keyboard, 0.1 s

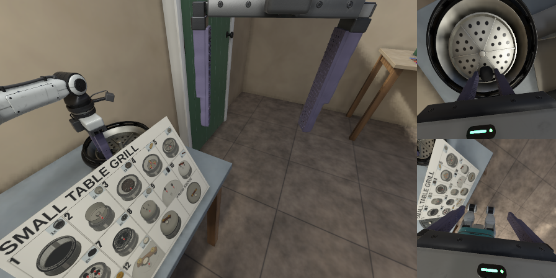R 66 134 210, 0 100 0, 99 0 -10, 128. L -381 448 470, 0 100 0, 76 0 -65, 46. Base. Camera 552, 0 63 77, 100 0 0

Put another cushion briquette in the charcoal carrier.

L> r12
